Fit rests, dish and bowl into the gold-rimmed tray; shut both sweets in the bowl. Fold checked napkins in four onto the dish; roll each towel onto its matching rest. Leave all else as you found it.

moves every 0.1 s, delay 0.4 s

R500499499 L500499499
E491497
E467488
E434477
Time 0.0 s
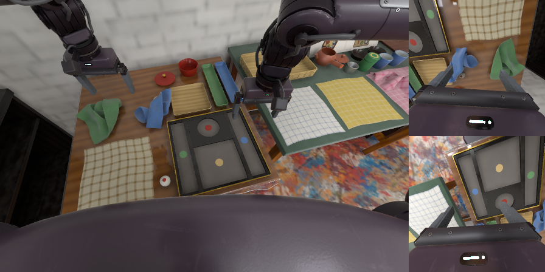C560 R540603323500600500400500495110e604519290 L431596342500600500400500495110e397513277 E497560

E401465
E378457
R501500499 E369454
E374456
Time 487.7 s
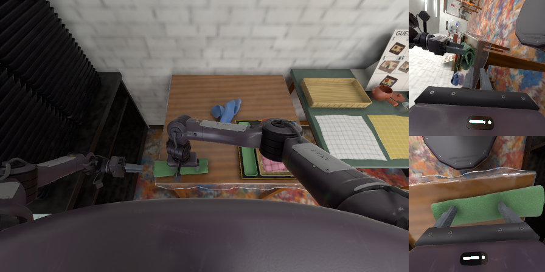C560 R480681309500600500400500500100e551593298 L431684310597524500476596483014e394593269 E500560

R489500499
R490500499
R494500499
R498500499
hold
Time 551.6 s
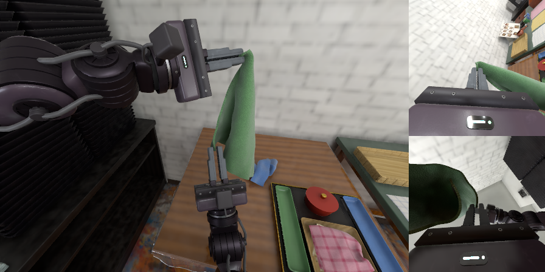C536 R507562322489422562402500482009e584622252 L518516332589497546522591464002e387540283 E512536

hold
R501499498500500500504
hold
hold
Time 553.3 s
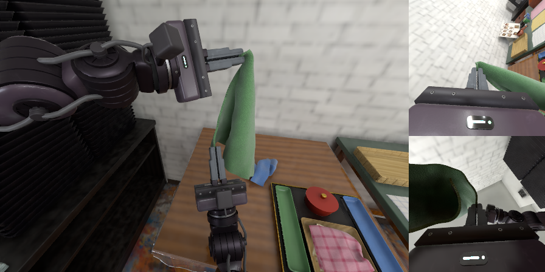C536 R507562322489423562402500482002e585622252 L518516332589497546522591464002e387540283 E512536

R504495501516502496500 L497490498500510500500
R504495501515506496500 L496487497500513500500
R503495501512510494500 L497489496500510500500
R504495501509513493500 L499494496500506500500
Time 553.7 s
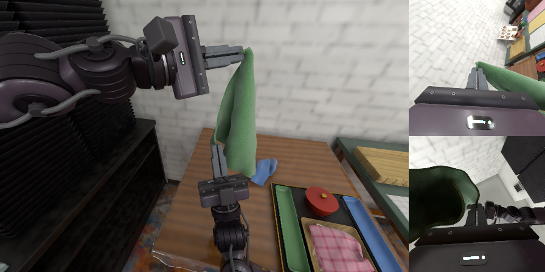C536 R509561323484415551402507481002e587620254 L518515331591497542520591463002e386541283 E512536

R504496500508514494500e501493510 L501497497500503500500
R504496500509514495500e497495510 L501498498500502500500
R503496501509515496500e493501505 L500498499500502500500
R502496501509515497500e489505501 L500498498
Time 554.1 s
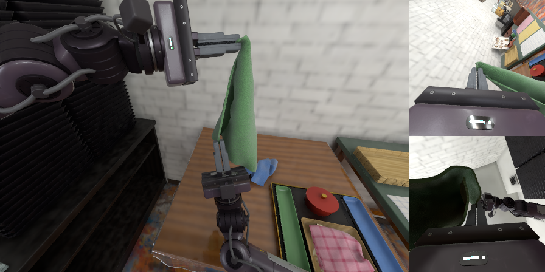C536 R510559324481408534402518495002e586618258 L516511330596497528514591460002e386542282 E512536

R502496500510514498500e486505502 L501498498500501500500
R503497500510514499500e484505502 L500497497500503500500
R503497500508515500500 L498493497500509500500
R503497501506515500500e488503501 L497489496500514500500
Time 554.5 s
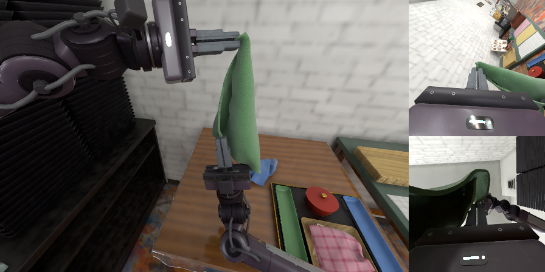C536 R511557325482405526405524519002e585616261 L516510330597497525513591460002e386542282 E512536

R503497501505515498500e492503498 L497490495500513500500
R502498500504516497500 L498493495500509500500
R502498499504517497500e500500500 L500496496501505500500
R502498499504517497500
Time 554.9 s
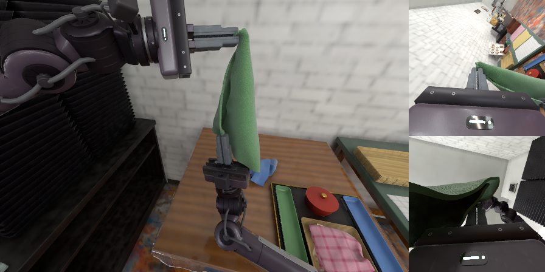C536 R512556325485403517412521543002e580618262 L515508330599497516509591458002e386542283 E512536

R502498500503517497500 L501499499500501500500
R501498500503517497500e500499502 L500499498
R501498500504517497500e497502499 L500499498500501500500
R502498499504517497500
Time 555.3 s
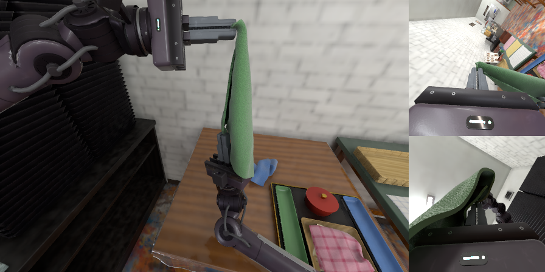C536 R512556326485402515426521564002e578618261 L514506328600497504504591458002e387542285 E512536

R502498499504517498500 L501499498500501501500
R502498500505517499500e494501502
R501498500505517499500e492503499 L501498499500501500500
R501498500504517499500
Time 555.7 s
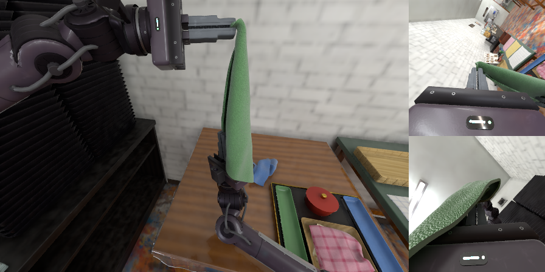C536 R513555326484402514447520582002e578618262 L514505328600497503504591458002e387542285 E512536

R502498499504517499500
R502498499505517499500e493501501 L501500497500501500500
R502498500505517500500 L500499497500502500500
R502498500504517500500e491503500 L499497497500504500500
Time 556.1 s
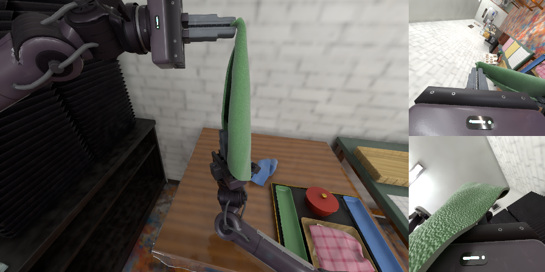C536 R513554327485402511471515594002e577618262 L514505329600498501503591458002e388542285 E512536

R501498500503518500500 L498495495500509500500
R501498499503517499500e495503499 L498494493500513500500
R502498499503517498500 L498495493500512500500
R503499499503517498500 L499497494500508500500
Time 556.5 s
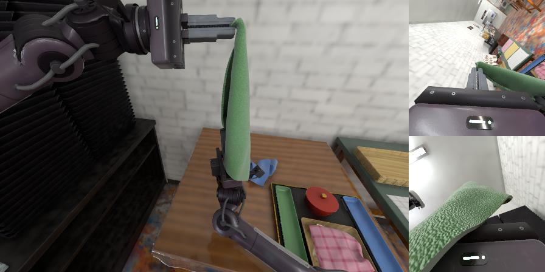C536 R513554327487401508496509600002e574618263 L513505328600497499502591458002e388542285 E512536

R502499499503517498500e501499501 L500498495500505500500
R501499499503517498500 L500498496
R501499499502518498500e501499500 L500499497500502500500
R502499499502518497500 L500499497
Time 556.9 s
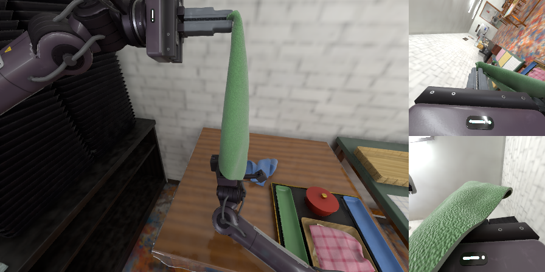C536 R514553328487401508523504597002e573619263 L512503326599497483495591458002e390542288 E512536

R502499499503517497500 L501499498500502500500
R502499500503517498500e499499501 L501499498
R501499500503517498500 L500499498500502500500
R501499499503517498500e499501500 L500498497
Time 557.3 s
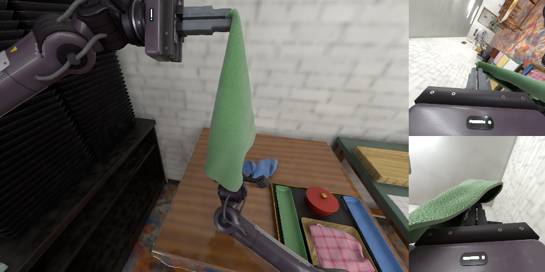C536 R514553328486401508548500588002e574618263 L512503325598497479494591458002e391542289 E512536

R501499499504517498500 L501498497500502500500
R502499499504517499500 L501499497
R502499499503517499500e498502499 L500499497500502500500
R501499499503517499500
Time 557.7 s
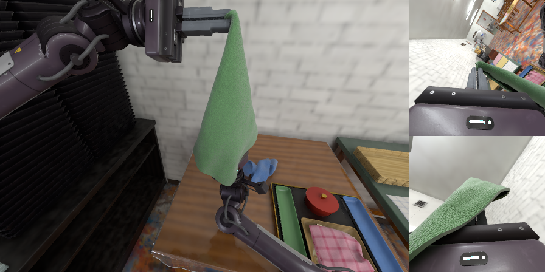C536 R514553328484402507569494572002e576617264 L511503325597497476493591458002e391542290 E512536

R501499499504517498500 L501499497500502500500
R502499499504518498500 L501499497
R502499499503517499500e497500500 L501499498500502500500
R502499499503516500500
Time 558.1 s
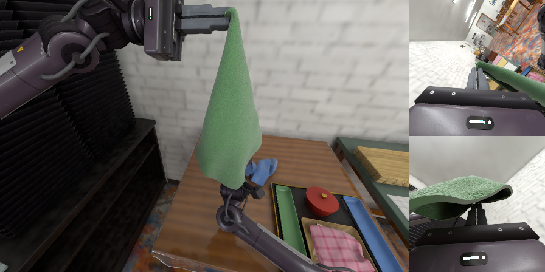C536 R515553328484402507585489551002e576617264 L511502324596497474492591458002e392542291 E512536

R501499499503513500500e495502499 L500499497500501500500
R501499499502509499500 L500499497500501500500
R501499499501505500500
hold
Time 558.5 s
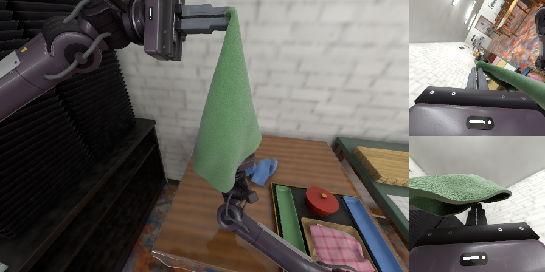C536 R515553329483402506595486527002e576617264 L511502324596497471491591459002e392543291 E512536

hold
hold
hold
hold
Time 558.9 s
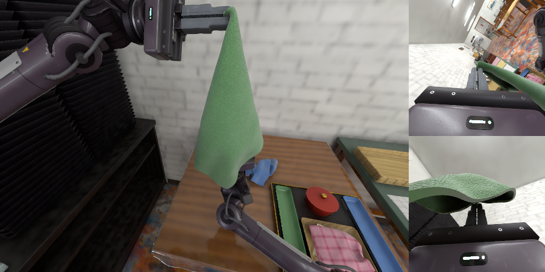C536 R515553329484401505598485515002e575617264 L511502323595497470490590459002e393543292 E512536

hold
hold
hold
hold
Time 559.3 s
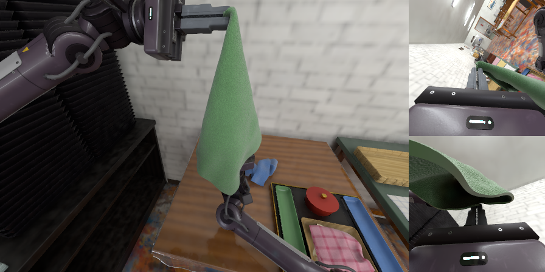C536 R515553329484401505598485515002e575617264 L511502323595497471490591459002e393543292 E512536

hold
hold
hold
hold
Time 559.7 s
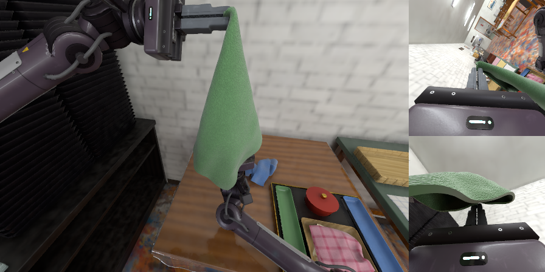C536 R515553329484401505598485515002e575617264 L511502323595497471490591459002e393543292 E512536

hold
hold
hold
hold
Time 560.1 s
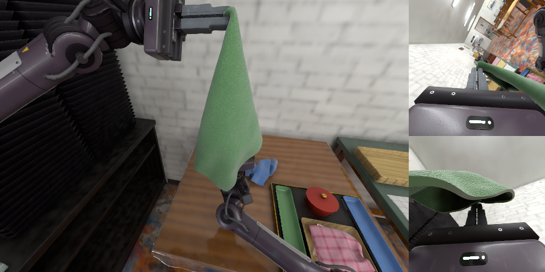C536 R515553329484401505598485515002e575617264 L511502323596497471490591459002e393543292 E512536

hold
hold
hold
hold
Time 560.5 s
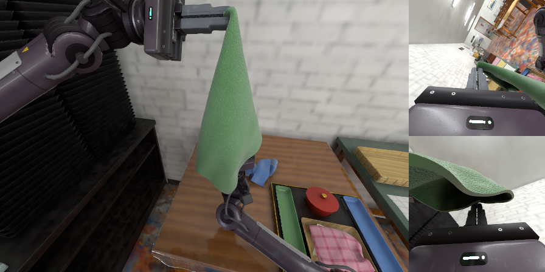C536 R515553329484401505598485515002e575617264 L511502323596497471490591459002e393543292 E512536

hold
hold
R503500500499499497500 L499501498501500501500
R505501503498498494500 L498503497501499502500
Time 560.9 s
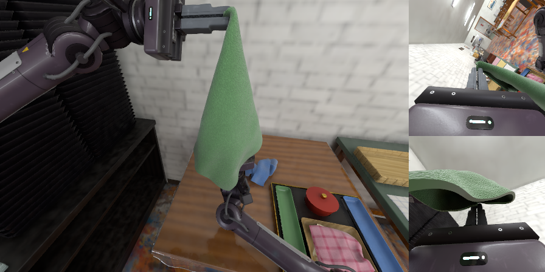C536 R515553329484401505598485515002e575617264 L511502323596497471490591459002e393543292 E512536

R507502505498496490500 L497504495501499503500
R509502506497495488500 L496505494501499503500
R510502507497495488500 L494507494501498504500
R509503506497494488500 L493508494501498504500
